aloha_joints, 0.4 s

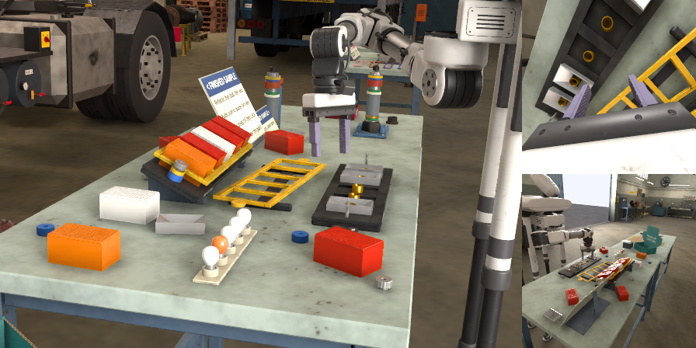R joints 60 104 -78 145 -66 80 -53, 479 91 98, -11 9 -99, 67 74 0, 68. Torso joints 626. Base. Camera 303 1583 427, 21 -95 -25, -97 -22 4
[1.054, 1.807, -1.367, 2.537, -1.156, 1.405, -0.925, 0.62, 0.626, 0.000, 0.000, 0.000]

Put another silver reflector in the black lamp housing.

[1.297, 1.822, -1.324, 2.500, -1.125, 1.440, -0.888, 0.62, 0.626, 0.000, 0.000, 0.000]
